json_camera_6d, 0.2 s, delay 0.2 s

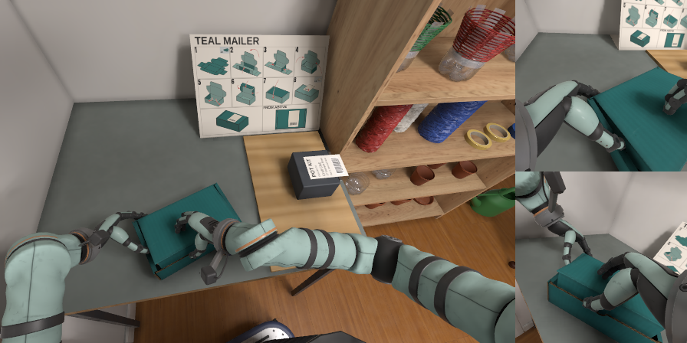R -152 149 546, -54 59 60, -53 -79 31, 48, tips 13 9 105, 18 69 105, 3 70 106. L -260 141 584, 64 38 67, 37 61 -70, 81, tips 12 8 102, 18 -88 104, 4 -88 105. Base. Camera 654, 11 -56 -82
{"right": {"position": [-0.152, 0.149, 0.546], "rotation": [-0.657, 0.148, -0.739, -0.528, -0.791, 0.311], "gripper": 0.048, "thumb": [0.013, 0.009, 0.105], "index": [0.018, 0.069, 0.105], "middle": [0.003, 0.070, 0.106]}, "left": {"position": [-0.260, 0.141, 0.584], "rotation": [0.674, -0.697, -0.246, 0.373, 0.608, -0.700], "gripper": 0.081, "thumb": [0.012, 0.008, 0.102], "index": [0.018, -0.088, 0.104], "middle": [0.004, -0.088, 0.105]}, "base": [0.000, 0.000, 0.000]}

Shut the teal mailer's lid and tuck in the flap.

{"right": {"position": [-0.154, 0.151, 0.548], "rotation": [-0.714, 0.154, -0.683, -0.541, -0.741, 0.398], "gripper": 0.048, "thumb": [0.013, 0.009, 0.105], "index": [0.018, 0.070, 0.105], "middle": [0.003, 0.068, 0.105]}, "left": {"position": [-0.263, 0.145, 0.589], "rotation": [0.690, -0.682, -0.242, 0.378, 0.625, -0.683], "gripper": 0.069, "thumb": [0.007, 0.004, 0.103], "index": [0.018, -0.088, 0.104], "middle": [0.004, -0.088, 0.105]}, "base": [0.000, 0.000, 0.000]}
